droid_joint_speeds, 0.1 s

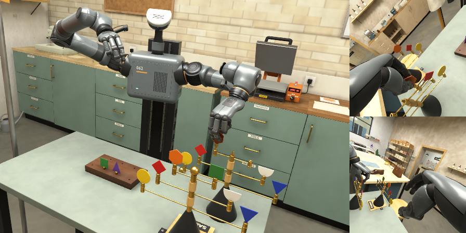R joints 102 76 -67 104 -84 44 -139, 553 -3 469, 26 45 -85, 83 34 44, 46, tips 17 16 123, 26 78 124, 6 78 124, -13 40 67. L joints 53 78 -30 87 94 -72 -12, 648 383 284, 2 0 -100, -86 52 -2, 0, tips 17 -39 123, 24 -55 124, 6 -52 124, -13 -42 57. Torso joints 616. Camera 1489 381 645, -92 -16 -35, -21 97 10

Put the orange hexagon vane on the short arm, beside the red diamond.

[0.00, 0.00, 0.00, 0.00, 0.00, 0.00, 0.00, 0.51, 0.000, 0.000, 0.000, 0.000, 0.000, 0.000, 0.000, 0.000, 0.000, 0.000, 0.000, 0.000, -0.11, 0.03, -0.04, 0.14, -0.18, 0.20, 0.28, 1.00, 0.000, 0.000, 0.000, 0.000, 0.000, 0.000, 0.000, 0.000, 0.000, 0.000, 0.000, 0.000, 0.000]
